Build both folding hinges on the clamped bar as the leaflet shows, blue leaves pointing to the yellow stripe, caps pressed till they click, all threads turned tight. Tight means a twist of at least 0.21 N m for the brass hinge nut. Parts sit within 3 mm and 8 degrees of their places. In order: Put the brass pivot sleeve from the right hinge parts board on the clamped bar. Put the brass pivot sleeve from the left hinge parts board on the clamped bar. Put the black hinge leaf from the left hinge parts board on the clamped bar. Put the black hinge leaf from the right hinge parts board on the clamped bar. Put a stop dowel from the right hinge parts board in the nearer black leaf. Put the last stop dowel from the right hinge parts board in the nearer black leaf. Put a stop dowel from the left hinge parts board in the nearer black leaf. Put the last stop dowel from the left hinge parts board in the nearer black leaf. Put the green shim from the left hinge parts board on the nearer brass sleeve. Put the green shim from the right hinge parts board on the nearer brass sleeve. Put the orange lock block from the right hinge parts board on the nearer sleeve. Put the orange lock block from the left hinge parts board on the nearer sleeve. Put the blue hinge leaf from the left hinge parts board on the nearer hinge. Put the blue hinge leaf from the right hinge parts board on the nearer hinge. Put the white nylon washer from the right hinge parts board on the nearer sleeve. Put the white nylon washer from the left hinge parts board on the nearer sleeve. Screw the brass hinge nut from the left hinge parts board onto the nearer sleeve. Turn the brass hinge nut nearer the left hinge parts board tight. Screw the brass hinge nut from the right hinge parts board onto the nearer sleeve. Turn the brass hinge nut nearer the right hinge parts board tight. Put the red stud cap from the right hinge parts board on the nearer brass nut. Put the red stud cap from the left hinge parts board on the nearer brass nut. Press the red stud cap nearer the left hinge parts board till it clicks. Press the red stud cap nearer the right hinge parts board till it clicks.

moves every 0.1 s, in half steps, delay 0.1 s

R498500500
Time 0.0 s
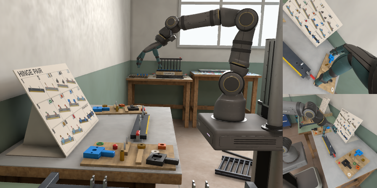C510 R510519555500600500400500498081t513490603i518589604m503590605e607470528

B504500494
B513499481
B522498468
B524498466
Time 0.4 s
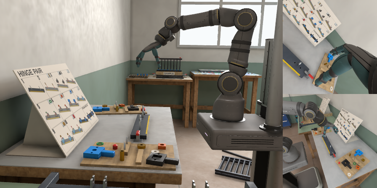C510 R508519558500600500400500501081t513490603i518589604m503590605e605470528

B516499477
hold
hold
hold
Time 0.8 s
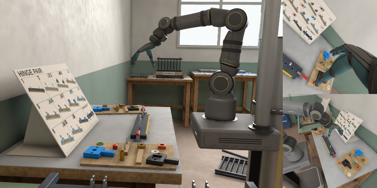C510 R503519564500600500400500507081t513490603i518589604m503590605e598470529

hold
hold
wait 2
R498504500
R498516500e500516500
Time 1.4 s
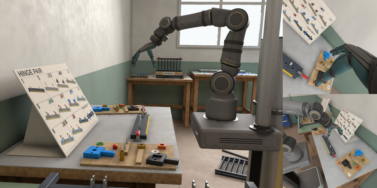C510 R504519564500600500400500507081t513490603i518589604m503590605e599470529

R498532500e500534500
R498550500e500550500
R498564502e500556500
R500566502e500556500
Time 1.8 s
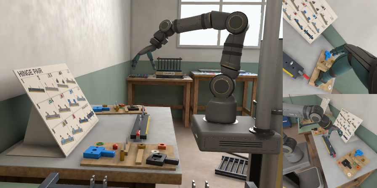C510 R503523564500600500400500507081t513490603i518589604m503590605e599474529

R500562502e500556500
R500556500e500556500
R498556500e500556500
R498554500e500556500
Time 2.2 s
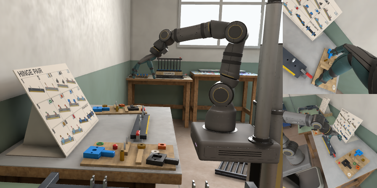C510 R504534564500600500400500507081t513490603i518589604m503590605e599483529

R498556500e500556500
R498552500e500556500
R498544500e500556500
R498528500e500542500
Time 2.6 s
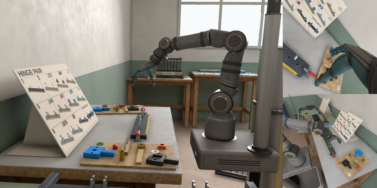C510 R504543564500600500400500507081t513490603i518589604m503590605e599492529

hold
hold
hold
hold
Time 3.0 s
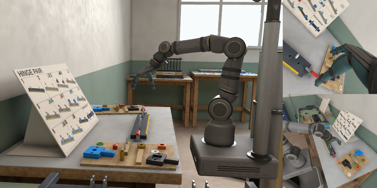C510 R503547564500600500400500507081t513490603i518589604m503590605e599498529

R500502502
Ri501500500
Rm501500500
Ri502500500m502500500
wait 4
R496498501i500499500
R489492507t500506501i500491501m500494500
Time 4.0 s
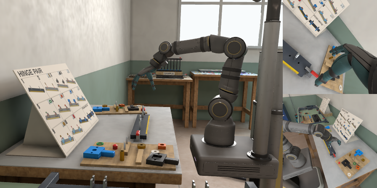C510 R504547564500600500400500507081t513490603i520589604m505590605e599498529

R478484511t500511501i500486501m500488500
R455486527t500512501i500486501m500488500
R429494539t500512500i500488500m500488500
R403510553t500511500i500489500m500488500
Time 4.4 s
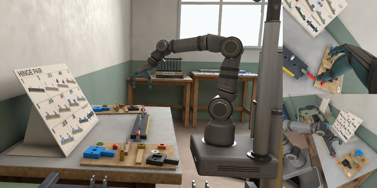C510 R499545567500600500400500507064t513500605i520575606m505578605e596497530

R387528561t500512500i500491500m500488500
R381548564t500506500i500495500m500495500
R387566563t500504500i500497500m500495500
R411580551t500503500m500497500
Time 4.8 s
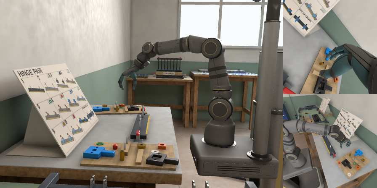C510 R482549576501600500400501507042t513511605i520565606m505567605e578498538

R437586537t501513498i500493498m500493498
R462578521t500501500i500500499m500499500
R480564513t499500500i500501500
R491546504t499496501m500502501
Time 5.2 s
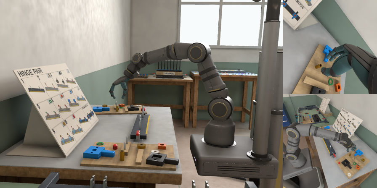C510 R471563583501600500400501507032t513518604i520561604m505563605e564503544

R498528502
R500516500
hold
hold
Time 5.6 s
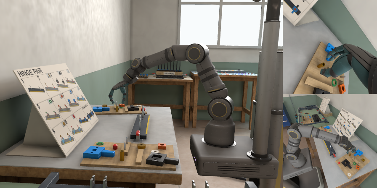C510 R470568583500600500400500507037t512515605i520564605m505564605e562504545

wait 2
R494504501t500507500i500495500m500495500
R488510503
R488524503t500507500i500495500m500495500
R492534502t500506500i500495500m500495500
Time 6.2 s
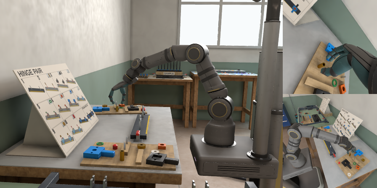C510 R470569583500600500400500507030t512519605i520561605m505561605e562504545

R498538502t500505500i500495500m500495500
R500532502t500505500i500495500m500495500
R500520500t500505500i500495500m500495500
Rt500506500i500495500m500495500
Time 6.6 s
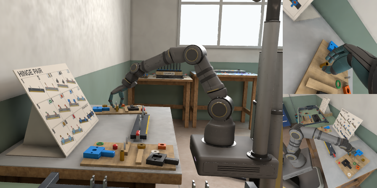C510 R469574583500600500400500507018t513525605i520555605m505555605e560505546

Rt500506500i500495500m500495500
R500500500t500506500i500495500m500495500
Rt500500499i500495500m500495500
Rt500500499i500495500m500499500
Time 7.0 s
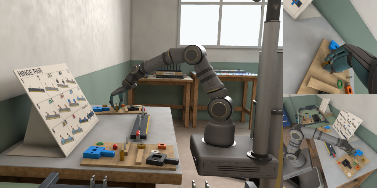C510 R469575583500600500400500507008t513529605i520550605m505550606e560505546

Rt500506498i500499499m500498499
Rt501512497i499498499m500498498
R500496500t502516496i499497498m500495498
R500494500i499495498m500495497
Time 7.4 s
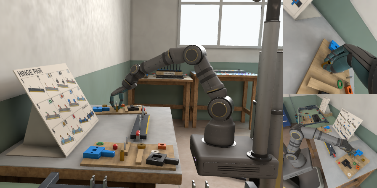C510 R469575583500600500400500507006t512530605i520548605m505549606e560505547

R498488500
R498482500i499494498m499494497
R498476500
R500470500
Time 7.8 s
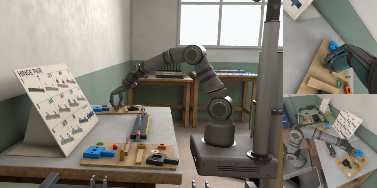C510 R469574583500600500400500507004t513532605i521548605m505549605e560505546

R505456495
R513442487
R538432460500500502500
R561430433
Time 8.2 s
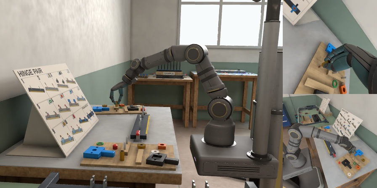C510 R470567582500600500400500507004t513532605i521549606m504549605e562504545

R583440407498500502500i498493497
R593454397498500502500
R600470391498500502500
R600482389
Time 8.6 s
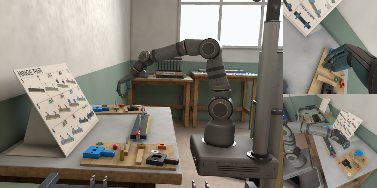C510 R481557570498600500400498507004t513532605i520548605m504549605e578498537

R591492397500498502500
R580500410
R562506430
R546512450
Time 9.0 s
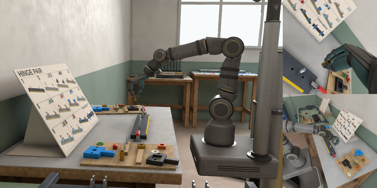C510 R496555552496600501400496506004t513532605i520548605m504549605e598497529

R528514469
R515514484
R505510493
hold
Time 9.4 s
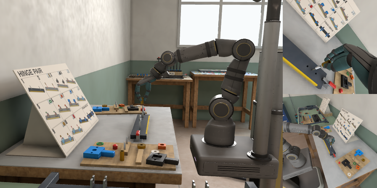C510 R503557545496600501400496506004t513532605i520548605m504549605e606499527

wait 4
R498500502
R497500503
hold
hold
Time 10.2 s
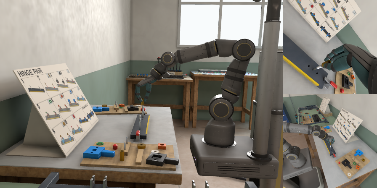C510 R503557545496600501400496506004t513532605i520548605m504549605e606499527

hold
hold
R500500502498500492500
R500502502497500486500
R498504502497500486500
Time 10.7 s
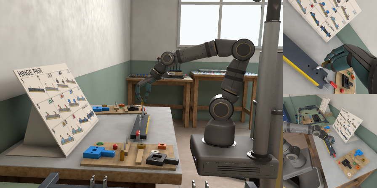C510 R503557545498600500400498506004t513532605i520548605m504549605e605499527

R498506502
R498506502
R498506500
R498508500
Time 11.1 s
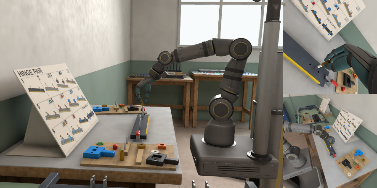C510 R503558545503600499400503506004t513532605i520548605m504549605e603498527

R498512500
R500514500
R500516502
R500516502
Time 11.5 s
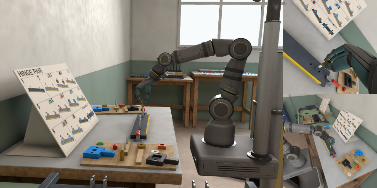C510 R503560545503600499400503506004t513532605i520548605m504549605e602498527

R498516502t500511496i498492497m501495498
R498514500
R498514500
R498516500
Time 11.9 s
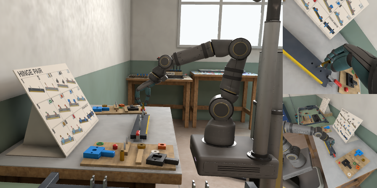C510 R503563545503600499400503506004t512531605i520548605m506549605e602498528

R498516502
R498514502t502513496
R497512503
R497512503
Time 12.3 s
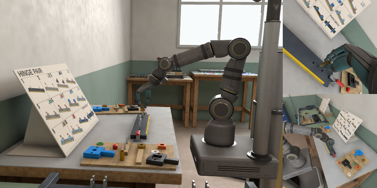C510 R503565545503600499400503506004t512531605i520547605m506549605e601498528

R497514503
R498516502
R498516502
R498514502
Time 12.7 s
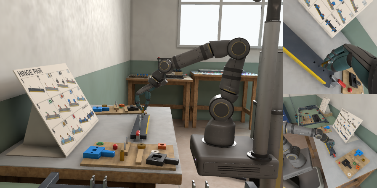C510 R503568545503600499400503506004t512531605i520547605m506548605e601498528

R498514502
R498514502
R498516502
R498516502
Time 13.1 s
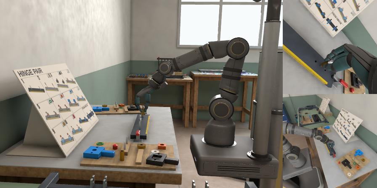C510 R503570545503600499400503506004t512531605i520547605m506548605e600498528

R498516502
R498516502
R498514502t503514495i498494498
hold
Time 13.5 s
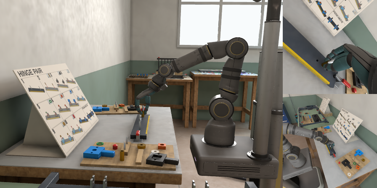C510 R503572545503600499400503506004t512531605i520547605m506548605e599498529

hold
hold
hold
R496502501t500507498i499496499m500498499
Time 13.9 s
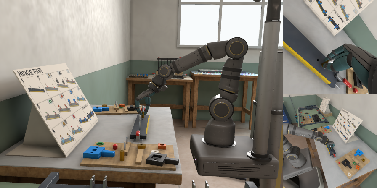C510 R503573545503600499400503506005t514531605i520548605m506548605e599498529

Rt500501500i500499500m500499500
Rt500499500i500501500m500501500
R498498500t500499500i500502500m500502500
R498486500t500499500i500503500m500503500
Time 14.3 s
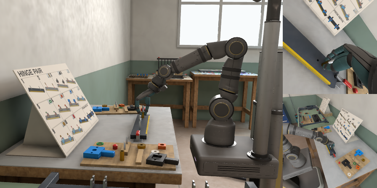C510 R503573545503600499400503506008t513529606i520549606m506548605e598497529

R500468500t500498500i500503500m500504500
R500440502t500492499i500508500m500508500
R500420498t500486498i500512500m500513500
R495426477t500487499i500513500m500513500
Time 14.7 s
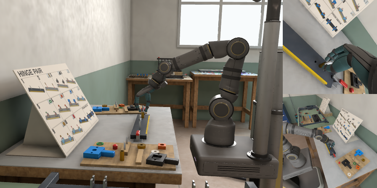C510 R503567545503600499400503506017t513525605i520555606m506555605e600498528

R492446446500498500500i500508499m500508500
R487470409500496500500i500503500
R483484381
R481492365498494500500
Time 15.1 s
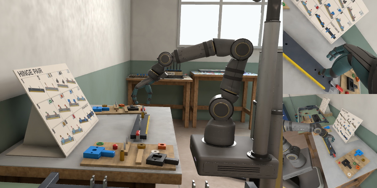C510 R502558536503600499400503505038t513514605i520565605m506565605e603498527

R480496357498494500500
R481498355498492502500
R481500355
R482502357500494502500
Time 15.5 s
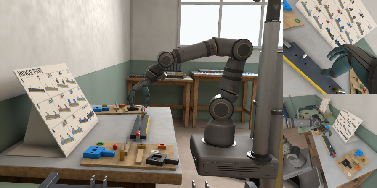C510 R498558512502600500400502502038t513514605i520564606m506565605e601498525

R482504357500494500500
R482506357498492500500
R481506355498492500500
R479504355
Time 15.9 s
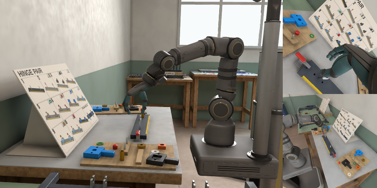C510 R495559488502600501400502498038t513514605i520564606m506565605e591497525

R479504355498494502500
R478506357497494503500e357536502
R480508357497494503500e367548473
R480514357498494502500e381560445
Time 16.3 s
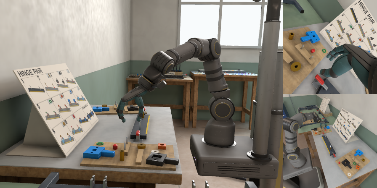C510 R492559464502600500400502494038t513514605i520564606m506565605e570500528

R480518361500494502500e402566422
R483526373500494502500e427568414
R486528392e448564417
R490530420498496502500
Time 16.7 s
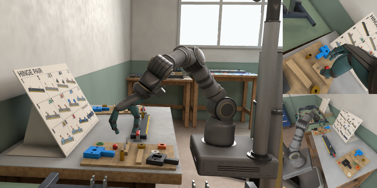C510 R488563441501600500400501491038t513514605i520564606m506565605e552510517

R491530445
R495524468
R497518486
R499510496
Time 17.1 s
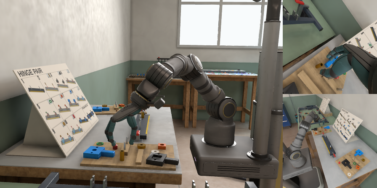C510 R487567431500600500401500490038t513514605i520564606m506565605e547518508

hold
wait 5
R501498504
hold
hold
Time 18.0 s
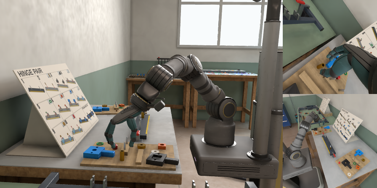C510 R487568431500600500401500489038t513514605i520564606m506565605e547518508

hold
R498508500t500504500i500497500m500497500
R498520500t500506500i500494500m500495500
R498530500
R498532502t499505500i500494500m500495500
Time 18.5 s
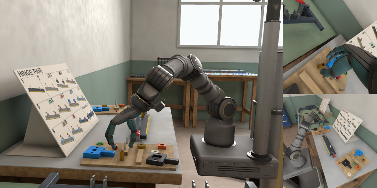C510 R487569431500600500401500490034t513516605i520562606m506562605e547518508

R498526502t499504500i500494500m500495500
R498520502t500504500i500494500m500495500
Rt500504500i500494500m500495500
Rt500505500i500494500m500495500
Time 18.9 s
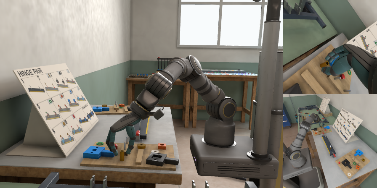C510 R487574431500600500401500490022t513521605i520555606m506556605e546519507

Ri500494500m500495500
Rt500505500i500494500m500495500
Rt500505500i500493500m500495500
Rt500505500i500493499m500495500
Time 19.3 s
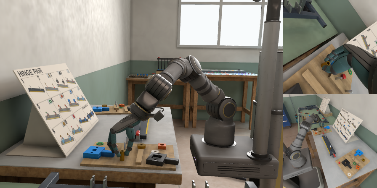C510 R487575431500600500401500489011t513526605i520548606m506551605e546519507

Rt500499500i500498499m500495500
Rt500503499i499496499m499499500
R500496502t501508497i499495498m499498498
R500492502t501513496i498493498m499497498
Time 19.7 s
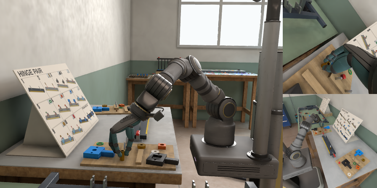C510 R487575431500600500401500489007t512526605i521545606m506547606e546519507

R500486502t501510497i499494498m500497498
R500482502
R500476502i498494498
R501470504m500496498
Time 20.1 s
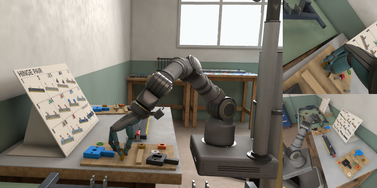C510 R487573431500600500401500489004t512529604i521544606m505548605e546519507

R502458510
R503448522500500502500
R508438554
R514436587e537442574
